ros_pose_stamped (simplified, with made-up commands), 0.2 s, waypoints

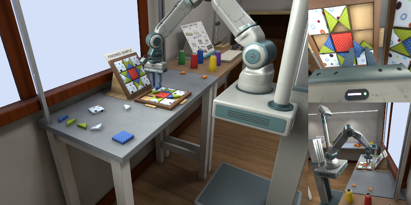R 492 187 903, 0 0 -100, 100 5 0, 27. Base. Camera -169 1061 1300, 56 -72 -41, -80 -60 -4
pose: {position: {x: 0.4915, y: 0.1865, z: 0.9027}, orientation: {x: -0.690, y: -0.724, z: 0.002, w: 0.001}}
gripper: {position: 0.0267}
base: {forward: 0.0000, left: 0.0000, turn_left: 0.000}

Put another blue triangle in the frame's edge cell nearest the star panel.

pose: {position: {x: 0.4892, y: 0.1997, z: 0.8925}, orientation: {x: -0.687, y: -0.726, z: -0.002, w: 0.002}}
gripper: {position: 0.0000}
